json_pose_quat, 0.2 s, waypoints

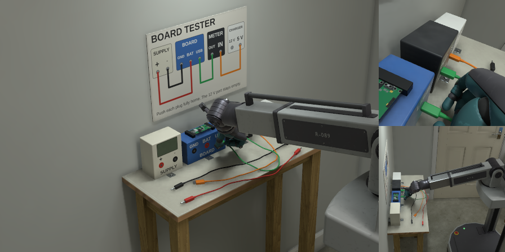R 731 -75 32, 37 7 -93, -6 -99 -10, 4, tips 18 31 104, 18 64 105, 7 35 86, -8 32 79, -18 32 70. Base. Camera -550 1185 1041, 67 -58 -46, -67 -74 -4
{"arm": {"position": [0.731, -0.075, 0.032], "rotation": [0.042, -0.980, 0.038, -0.188], "gripper": 0.004, "thumb": [0.018, 0.031, 0.104], "index": [0.018, 0.064, 0.105], "middle": [0.007, 0.035, 0.086], "ring": [-0.008, 0.032, 0.079], "little": [-0.018, 0.032, 0.070]}, "base": [0.000, 0.000, 0.000]}

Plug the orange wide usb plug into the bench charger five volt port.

{"arm": {"position": [0.725, -0.074, 0.038], "gripper": 0.003, "ring": [-0.008, 0.032, 0.078], "little": [-0.018, 0.033, 0.071]}}
